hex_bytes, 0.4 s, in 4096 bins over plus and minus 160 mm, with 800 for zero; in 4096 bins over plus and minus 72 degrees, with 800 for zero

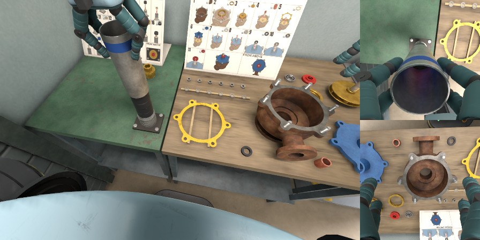R 365 168 211, 0 100 0, -98 0 21, 112, tips 19 -66 131, 19 66 131, -19 66 131, -19 -66 131. L -116 168 279, 1 99 14, 99 0 -12, 43, tips 19 30 131, 19 -30 131, -19 -30 131, -19 30 131. Base. Camera 1288, 0 85 53, 100 0 0

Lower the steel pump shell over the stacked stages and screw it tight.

8008008008008008000008008008008008008008008008008008008007A9806A8B800800800BEB8008008008008008008008008008008017F4800800800
